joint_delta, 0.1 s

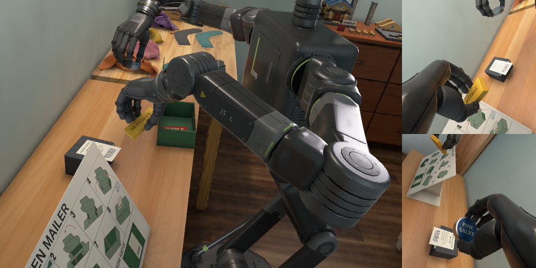R joints 69 65 -52 124 91 -61 2, 402 -161 1148, 12 17 -98, 56 80 21, 43, tips 15 19 124, 21 77 126, 4 77 125, -12 70 122, -28 72 109. L joints 90 69 -77 124 96 -52 1, 400 160 1148, 12 -17 -98, -56 80 -21, 25, tips 15 -27 124, 20 -68 125, 4 -66 125, -12 -58 120, -27 -64 109. Torso joints 375. Base. Camera 478 880 1580, -24 -81 -53, -97 20 13

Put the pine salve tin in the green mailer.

R500500500500500500500485t503528493i499479495m501490498r500500500l500500500 L500500500500499500501485t502479493i500516495m501505498r500499500l500500500 B455455470
